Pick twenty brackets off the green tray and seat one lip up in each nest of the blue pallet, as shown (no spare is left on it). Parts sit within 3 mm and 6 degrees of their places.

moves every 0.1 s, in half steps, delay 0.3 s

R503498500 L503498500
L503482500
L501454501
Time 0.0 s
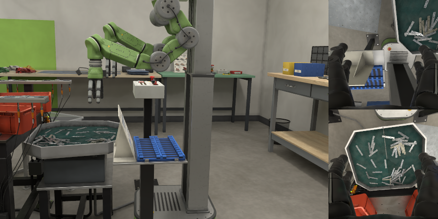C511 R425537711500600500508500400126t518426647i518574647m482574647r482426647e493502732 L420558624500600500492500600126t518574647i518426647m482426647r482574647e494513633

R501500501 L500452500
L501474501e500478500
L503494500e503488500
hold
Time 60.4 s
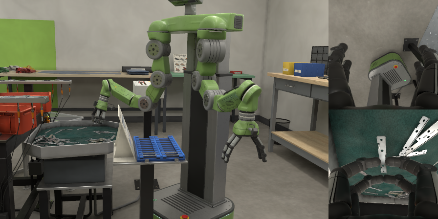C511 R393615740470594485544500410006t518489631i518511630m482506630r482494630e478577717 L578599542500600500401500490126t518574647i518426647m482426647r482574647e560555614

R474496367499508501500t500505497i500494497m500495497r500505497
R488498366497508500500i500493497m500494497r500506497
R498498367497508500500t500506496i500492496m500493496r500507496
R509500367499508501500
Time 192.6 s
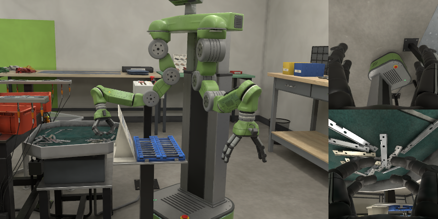C511 R419620686521590462588500548024t518480631i518520631m482520630r482480631e483568710 L578599541500600500401500490126t518574647i518426647m482426647r482574647e560556614

R501518501t500503500i500495500m500495500r500505500
R501508501i500495500r500505500
R500502500501500501500t500503500i500495500m500495500r500505500
Rt500503500i500495500m500495500r500505500
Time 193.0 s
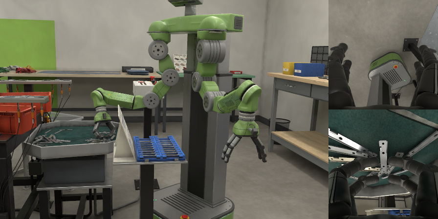C511 R419625686521590463587500549013t518486631i518515631m482515630r482485631e483571709 L578599541500600500401500490126t518574647i518426647m482426647r482574647e560557613

R501500501t500499500i500499500r500505500
Ri500500499m500495500r500505500
Rt500501499i500498499m500499500r500501500
Rt500504498i500495497m500497498r500503497
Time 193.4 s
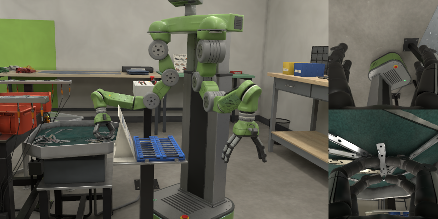C511 R419626686520591464587500549007t518488631i518511631m482510630r482490631e483572709 L578599541500600500401500490126t518574647i518426647m482426647r482574647e560557613

Rt500506497i500491496m500494496r500506495
R500494500t500507497i500490495m500493496r500507495
R500484500t500506497i500491496m500495497r500505497
R500470503t500504498i500494498m500498499r500502499
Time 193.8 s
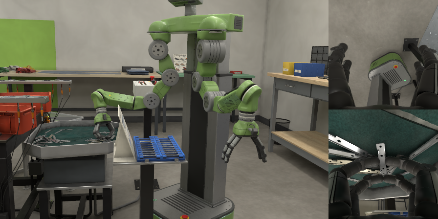C511 R419626686520591464587500549006t518488631i518510631m482507630r482494630e483572709 L578599541500600500401500490126t518574647i518426647m482426647r482574647e560557613

R500464503i500496498m500499499
R500474500
R500490500
R501498501
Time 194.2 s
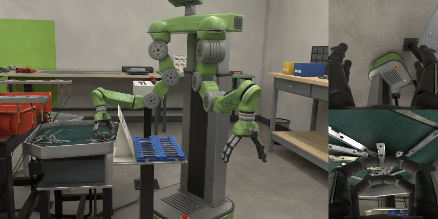C511 R419622686520591463587500549006t518488632i518510631m482506629r482494629e483570709 L578599541500600500401500490126t518574647i518426647m482426647r482574647e560557613

hold
R499498499
R485486489500508500500
R471472473500518500500
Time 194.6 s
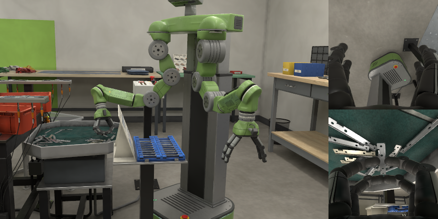C511 R419619686520591463587500549006t518488631i518510631m482507629r482494629e483569709 L578599541500600500401500490126t518574647i518426647m482426647r482574647e560557613

R461470439501536499500
R458474410501552499500
R464480395500562500500t500504497i500495497
R469486395500566500500t500505497i500494497m500497499r500503499
